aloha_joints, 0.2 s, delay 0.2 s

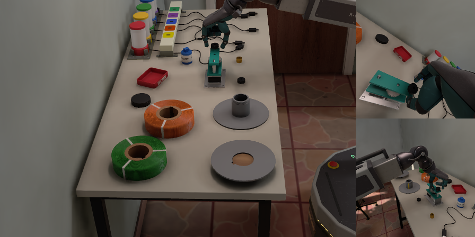R joints 2 105 69 -10 -70 18, 689 -35 110, 0 1 -100, 95 -32 0, 20, tips 15 19 121, 16 75 123, 7 33 79, -8 30 76, -17 31 66. Torso joints 489. Base. Camera 756 1606 954, 4 -82 -57, -100 0 -6
[0.032, 1.831, 0.069, -0.176, -1.214, 0.309, 0.21, 0.015, 0.019, 0.121, 0.016, 0.075, 0.123, 0.007, 0.033, 0.079, -0.008, 0.030, 0.076, -0.017, 0.031, 0.066, 0.489, 0.000, 0.000, 0.000]

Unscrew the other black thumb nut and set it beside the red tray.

[-0.100, 1.808, 0.117, -0.601, -1.558, 1.159, 0.08, 0.015, 0.030, 0.122, 0.015, 0.067, 0.123, 0.006, 0.036, 0.086, -0.009, 0.031, 0.077, -0.018, 0.032, 0.071, 0.489, 0.000, 0.000, 0.000]
